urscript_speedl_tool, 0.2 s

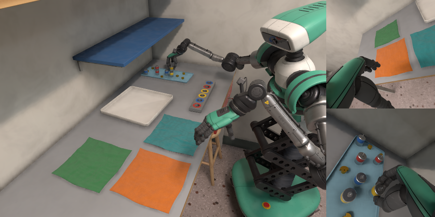R 34 713 1597, -1 100 0, -78 -1 62, 18, tips 15 30 124, 24 66 126, 6 60 124, -10 43 56, -22 42 51. L 153 536 602, 0 100 0, 100 0 -4, 96, tips 15 12 123, 21 -106 124, 4 -106 125, -12 -107 122, -28 -104 102. Base. Camera 760, -3 56 83, 100 5 0

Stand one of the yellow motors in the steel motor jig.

speedl(in_tool([0.014, -0.028, -0.095, 0.00, 0.00, -0.13]), a=5) # right
rq_move(247) # right
set_thumb([0.000, 0.006, -0.003]) # right
set_index([0.000, 0.000, 0.000]) # right
set_middle([0.000, 0.000, 0.000]) # right
set_ring([0.000, 0.000, 0.000]) # right
set_little([0.000, 0.000, 0.000]) # right
speedl(in_tool([0.000, 0.000, 0.000, 0.00, 0.00, 0.00]), a=5) # left
rq_move(0) # left
set_thumb([0.000, 0.000, 0.000]) # left
set_index([0.000, 0.000, 0.000]) # left
set_middle([0.000, 0.000, 0.000]) # left
set_ring([0.000, 0.000, 0.000]) # left
set_little([0.000, 0.000, 0.000]) # left
set_base([0.000, 0.000, 0.00])
